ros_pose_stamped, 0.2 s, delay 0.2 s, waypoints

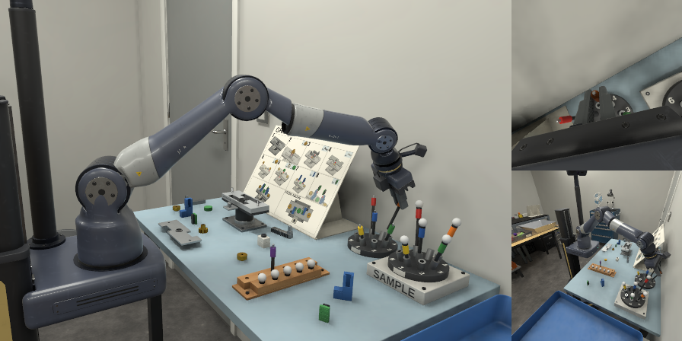R 758 -246 131, 52 5 -85, -20 -96 -18, 12. Base. Camera -155 -959 480, 52 82 -24, 85 -53 2
pose: {position: {x: 0.7585, y: -0.2458, z: 0.1309}, orientation: {x: -0.954, y: 0.122, z: -0.268, w: 0.058}}
gripper: {position: 0.0116}
base: {forward: 0.0000, left: 0.0000, turn_left: 0.000}

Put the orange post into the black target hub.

pose: {position: {x: 0.7567, y: -0.2498, z: 0.1304}, orientation: {x: -0.954, y: 0.117, z: -0.269, w: 0.057}}
gripper: {position: 0.0000}
base: {forward: 0.0005, left: 0.0004, turn_left: -0.001}
